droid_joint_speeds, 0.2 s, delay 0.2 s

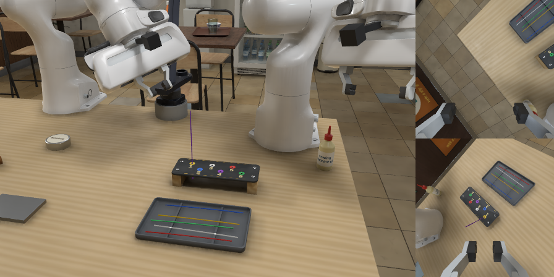R joints 68 11 1 132 84 4 -64, 328 148 201, 13 58 -81, 80 -55 -26, 22. L joints -51 -40 18 172 42 36 83, 338 549 245, 36 0 -93, -47 -87 -18, 80. Camera 973 519 431, -84 -34 -42, -38 93 -1

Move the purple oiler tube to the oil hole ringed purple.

[0.63, 0.21, -0.53, -0.22, 0.76, 0.09, -1.87, 0.73, 0.00, 0.00, 0.00, 0.00, 0.00, 0.00, 0.00, 0.00]
